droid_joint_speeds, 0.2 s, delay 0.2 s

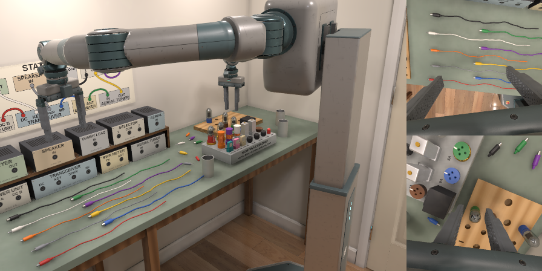R joints 51 65 -71 109 69 -79 -48, 505 -410 977, 0 0 -100, 100 3 0, 44. L joints 91 58 -97 79 -88 84 -160, 653 501 1143, 0 0 -100, 0 -100 0, 128. Torso joints 922. Base. Camera -340 1255 1577, 49 -79 -37, -86 -51 -3

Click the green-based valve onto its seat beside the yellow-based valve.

[-0.06, 0.00, -0.02, -0.08, -0.04, 0.12, -0.22, 0.66, 0.00, 0.00, 0.00, 0.01, 0.00, 0.00, 0.00, 0.00, 0.000, 0.000, 0.000, 0.00]
